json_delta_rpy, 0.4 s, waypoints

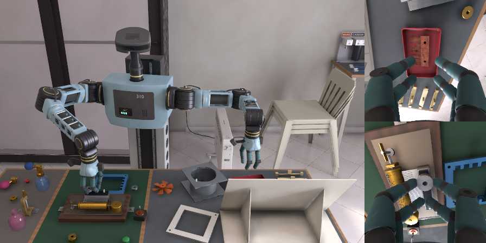R 510 -59 883, 0 0 -100, -100 -2 0, 22, tips 18 -19 131, 19 19 131, -19 9 128, -19 -9 128. L 275 551 920, 0 0 -100, -94 -35 0, 31, tips 19 23 131, 19 -24 131, -19 -23 131, -19 23 131. Base. Camera 1536 478 1733, -88 -15 -45, -17 99 0

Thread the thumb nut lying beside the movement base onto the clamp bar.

{"right": {"position": {"x": 15.8, "y": -9.1, "z": -0.4}, "rotation": {"roll": 0.1, "pitch": 0.0, "yaw": -59.3}, "grip": 0.06, "thumb": {"thumb_x": 0.0, "thumb_y": 7.9, "thumb_z": -2.9}, "index": {"index_x": 0.0, "index_y": -11.9, "index_z": -4.0}, "middle": {"middle_x": 0.0, "middle_y": -1.2, "middle_z": -0.6}, "ring": {"ring_x": 0.0, "ring_y": 1.2, "ring_z": -0.7}}, "left": {"position": {"x": -0.1, "y": -0.1, "z": 0.1}, "rotation": {"roll": -0.1, "pitch": 0.0, "yaw": -0.5}, "grip": 0.27, "thumb": {"thumb_x": 0.0, "thumb_y": -0.4, "thumb_z": -0.1}, "index": {"index_x": 0.0, "index_y": 0.3, "index_z": 0.4}, "middle": {"middle_x": 0.0, "middle_y": -0.8, "middle_z": -0.1}, "ring": {"ring_x": 0.0, "ring_y": -0.5, "ring_z": -0.1}}, "base": {"forward": 0.2, "left": 0.2, "turn_left": 0.0}}
